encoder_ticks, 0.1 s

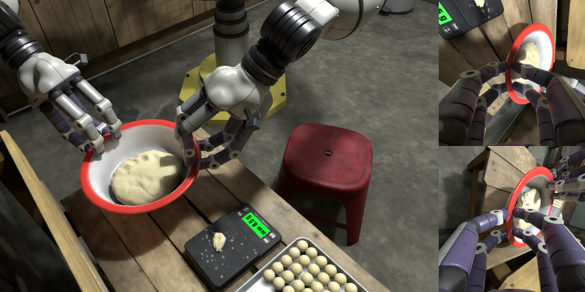R joints 115 55 -103 88 -62 52 148, 926 -347 590, 36 55 -76, 42 63 65, 0, tips 30 -13 232, 29 12 231, -29 11 231, -29 -13 232. L joints 109 9 -97 57 -58 54 -41, 978 -128 588, 16 -63 -76, 10 -76 64, 0, tips 29 12 231, 29 -14 232, -29 -11 230, -29 12 231. Torso joints 176. Camera 1519 -44 1171, -69 -3 -72, 2 100 -6
3359,2672,878,3050,1341,2639,3734,0,30,-13,232,29,12,231,-29,11,231,-29,-13,232,3292,2156,940,2698,1387,2665,1578,0,29,12,231,29,-14,232,-29,-11,230,-29,12,231,176

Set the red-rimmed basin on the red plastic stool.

3366,2654,877,3079,1326,2643,3759,0,29,2,226,29,-6,223,-29,-6,223,-29,7,222,3315,2236,918,2828,1358,2622,1647,0,29,4,228,29,8,221,-29,6,223,-29,-7,222,177
